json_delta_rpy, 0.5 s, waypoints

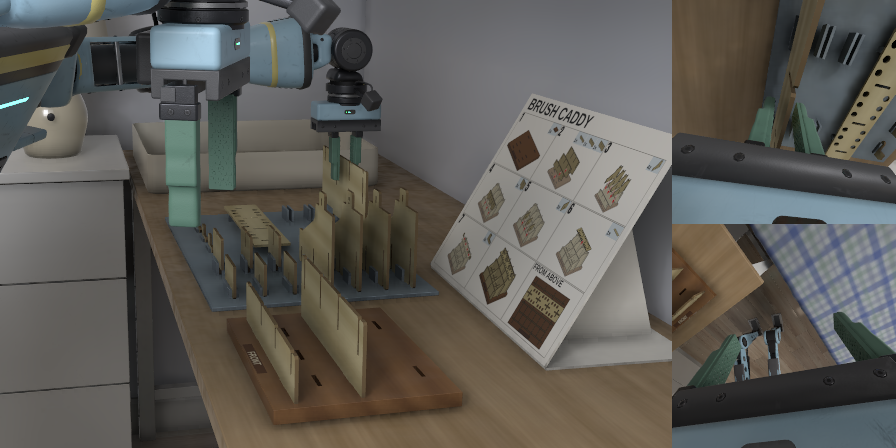R 462 -276 1042, 0 1 -100, 1 -100 -1, 110. L 465 714 864, 0 -1 -100, -92 -38 0, 22. Base. Camera 637 -994 1200, -10 96 -24, 99 11 2

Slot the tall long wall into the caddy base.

{"left": {"position": {"x": -0.2, "y": 0.2, "z": 1.9}, "rotation": {"roll": 0.3, "pitch": -0.1, "yaw": 0.0}, "grip": 0.00}, "base": {"forward": -0.2, "left": -0.2, "turn_left": 0.0}}
